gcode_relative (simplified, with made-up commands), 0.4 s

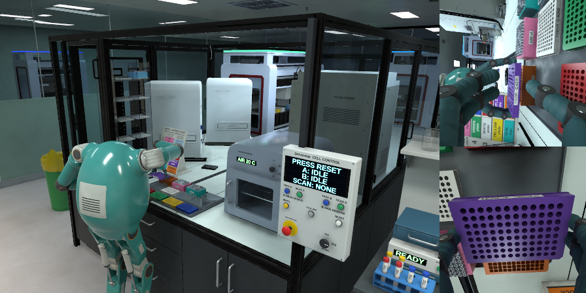R 522 41 94, 4 0 -100, 34 94 1, 120, tips 0 -69 146, 12 68 147, -12 68 147. L 367 68 123, 75 -63 -19, -19 7 -98, 31, tips 0 24 146, 12 -23 146, -12 -23 146. Base. Camera -1442 -1201 938, 90 35 -26, 37 -93 1

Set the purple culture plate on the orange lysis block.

T1 G91 G1 X5.3 Y-2.1 Z-0.1 A0.0 B-0.1 C-0.2 S105.1
T2 G91 G1 X0.0 Y0.0 Z0.0 A0.0 B0.0 C0.0 S30.7
